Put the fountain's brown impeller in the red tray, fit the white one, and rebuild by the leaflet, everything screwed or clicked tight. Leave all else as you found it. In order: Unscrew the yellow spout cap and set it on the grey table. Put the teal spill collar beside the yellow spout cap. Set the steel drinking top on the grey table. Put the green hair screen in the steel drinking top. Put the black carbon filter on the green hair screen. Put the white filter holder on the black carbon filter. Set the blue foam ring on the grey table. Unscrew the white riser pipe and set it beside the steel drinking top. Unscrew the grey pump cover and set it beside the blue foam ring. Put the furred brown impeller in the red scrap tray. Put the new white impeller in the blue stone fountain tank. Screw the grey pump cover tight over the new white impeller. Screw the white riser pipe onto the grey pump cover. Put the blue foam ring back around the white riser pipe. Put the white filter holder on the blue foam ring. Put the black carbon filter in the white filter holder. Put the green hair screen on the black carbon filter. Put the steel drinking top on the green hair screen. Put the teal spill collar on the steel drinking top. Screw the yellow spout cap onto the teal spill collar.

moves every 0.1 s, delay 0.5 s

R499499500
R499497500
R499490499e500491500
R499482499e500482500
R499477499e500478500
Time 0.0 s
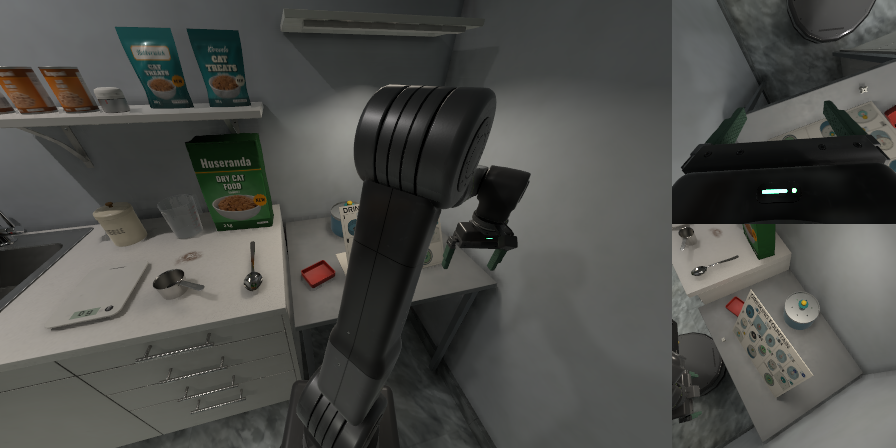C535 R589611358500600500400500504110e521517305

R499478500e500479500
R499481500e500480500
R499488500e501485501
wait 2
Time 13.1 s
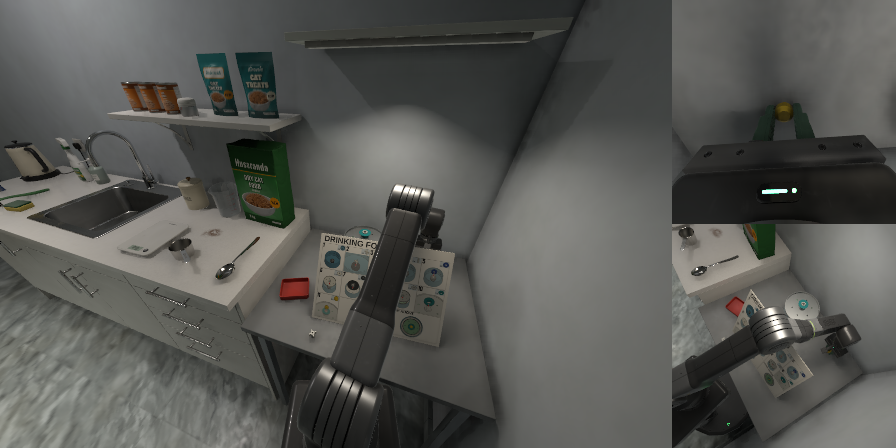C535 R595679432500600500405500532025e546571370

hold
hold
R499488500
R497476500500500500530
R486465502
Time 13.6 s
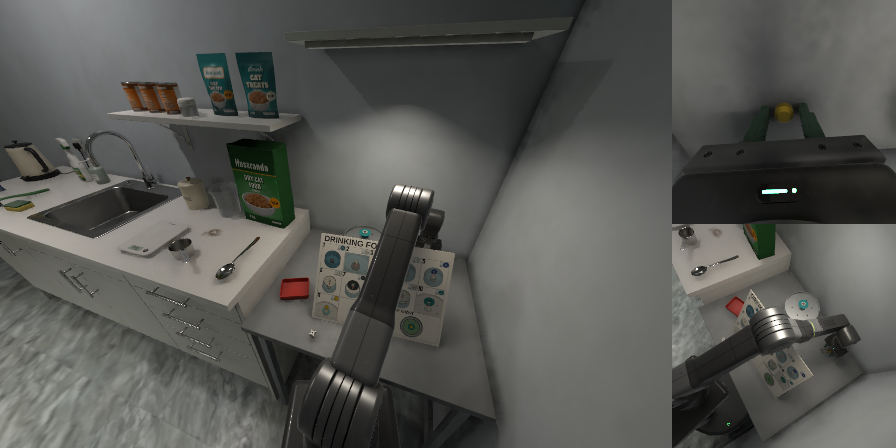C535 R595679432500600500405500532042e546571370

R473460505
R463459508
R458463508
R456466509
R454469510
R452474510
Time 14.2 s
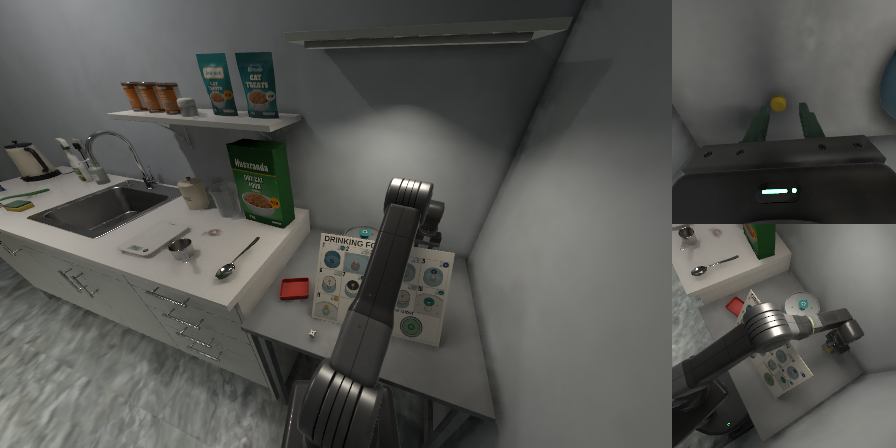C535 R589666434500600500405500532047e541563367

R450479511
R448484511
R447488511
R448492511
R453495510
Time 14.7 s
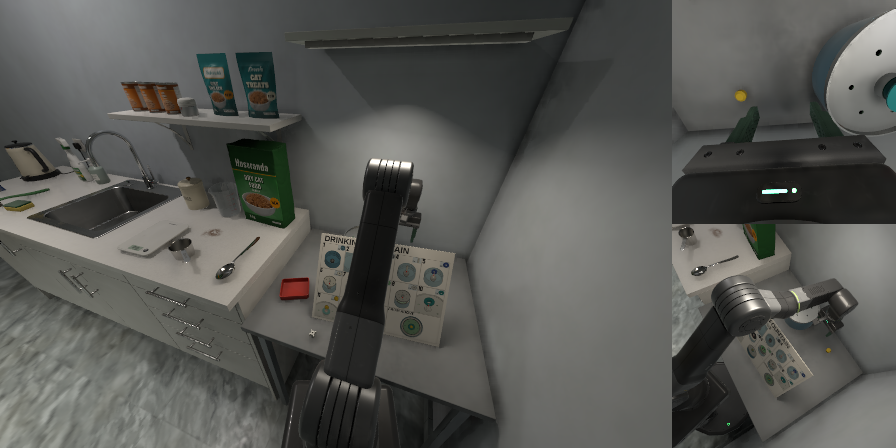C535 R565648439500600500405500532072e526551363

R468501507
R483506503
R493505501
hold
hold
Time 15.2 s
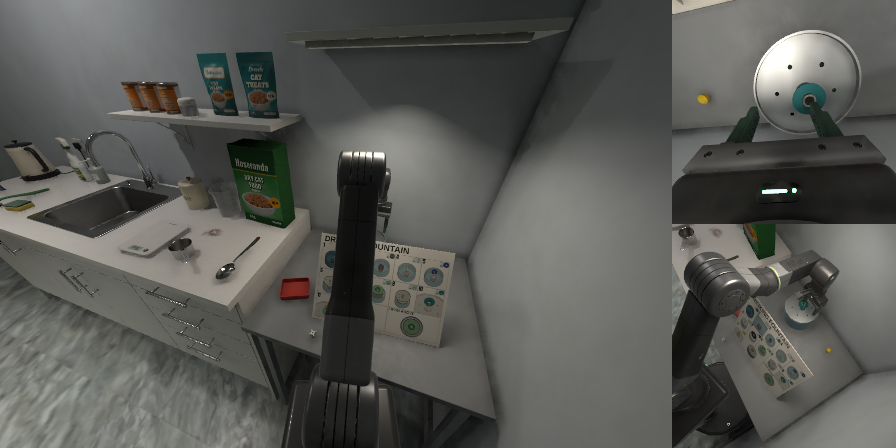C535 R537642445501600500405501532072e512548363

hold
R500507499
R500514499
R500514499
R500509498
R500504498
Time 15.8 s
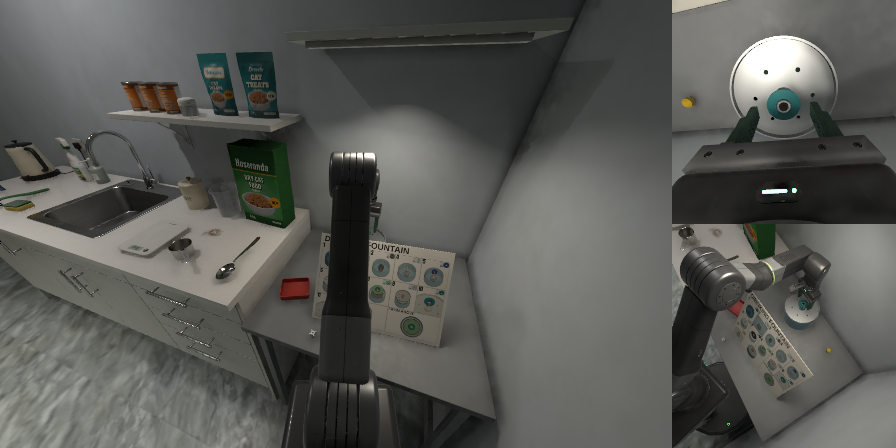C535 R532644447500600500405500532072e509549364

hold
hold
R500499499500500500460
R500499499500500500460
R500499499500500500460
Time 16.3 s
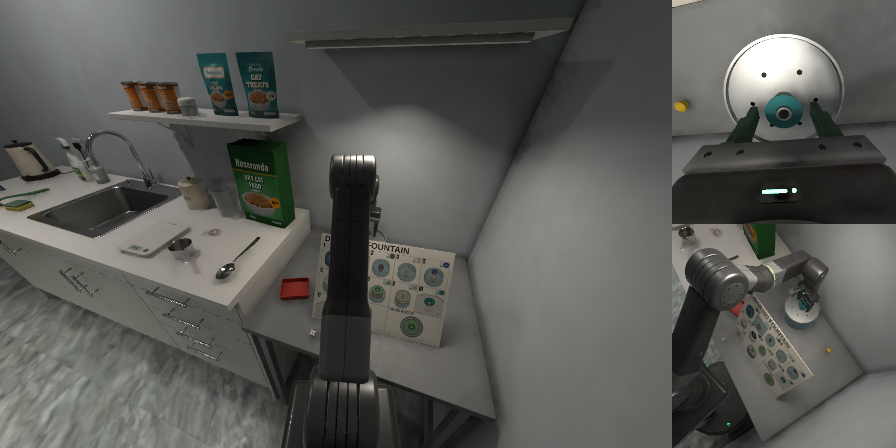C535 R532650446500600500405500532072e510551366

R500499499500500500460
R499499499500500500490
R499499499500500500490
R500499499500500500490
hold
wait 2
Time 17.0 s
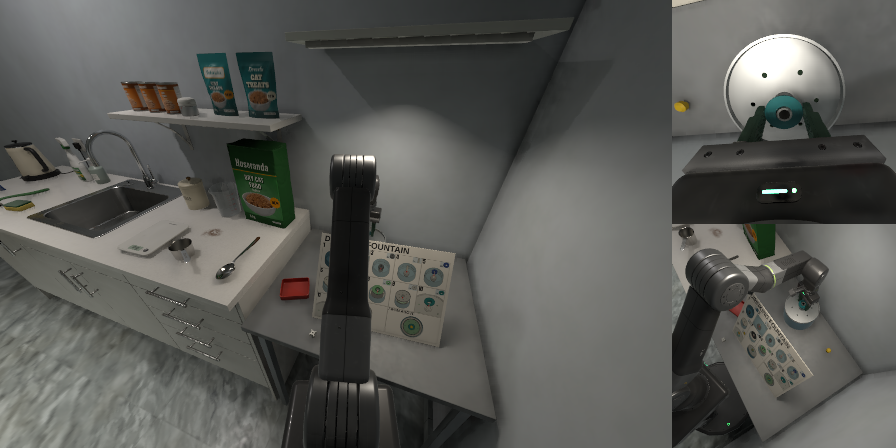C535 R532650446500600500405500532051e510551366

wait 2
R499489499
R500478499
R503470498
R509470495
R522483489
R535500483
R544511480
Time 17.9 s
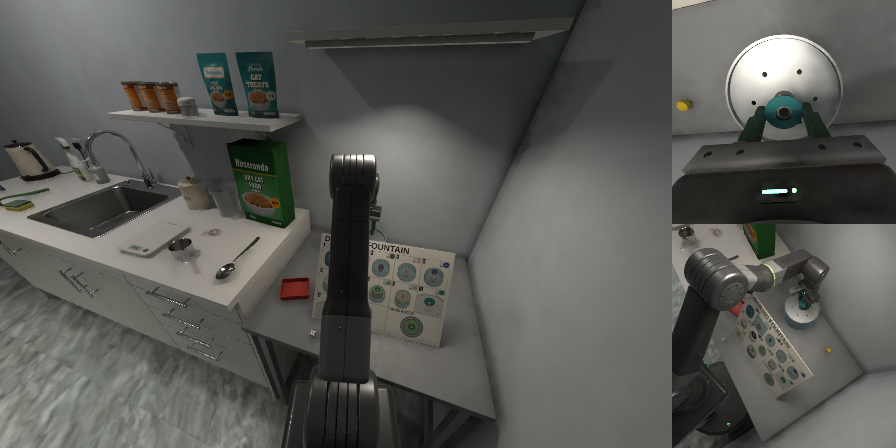C535 R532645446500600500405500532051e510549364

R546514479
R546516479
R545518479
R544522480
R542526480
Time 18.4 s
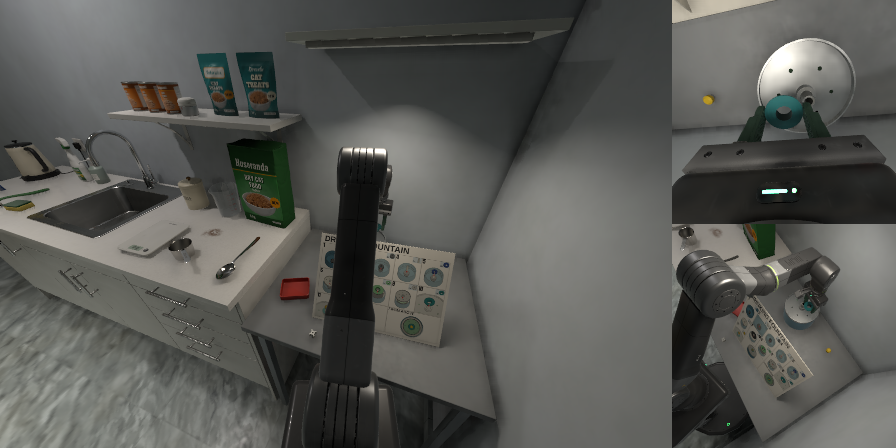C535 R549641439500600500405500532051e516545360

R541528481
R540527481
R540528481
R539528482
R536529483
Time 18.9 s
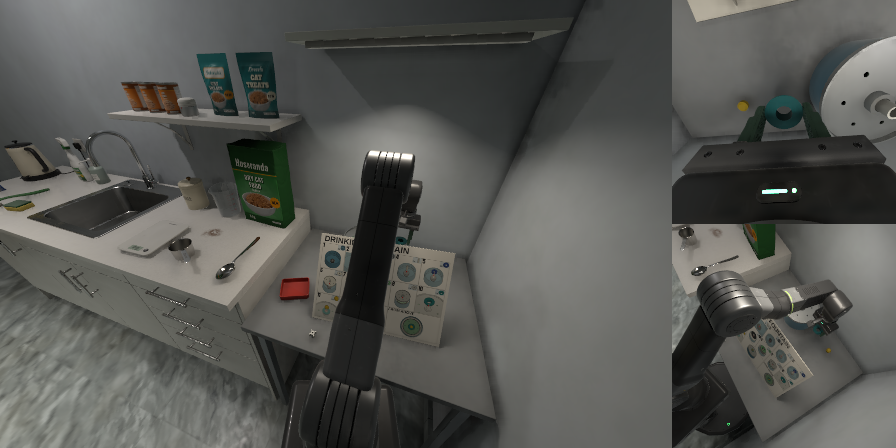C535 R572652429500600500405500532051e530548360

R531527485
R519522491
R507516496
R501508498
hold
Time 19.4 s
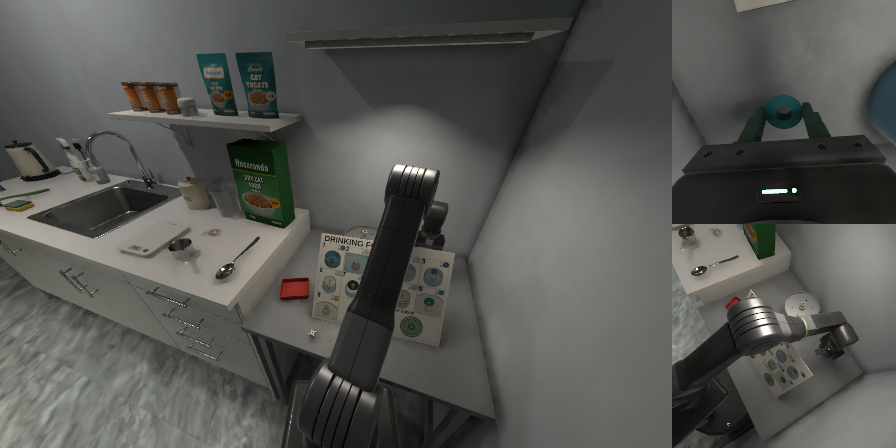C535 R594669420499600500405500532051e544557361

hold
hold
hold
hold
R498499500
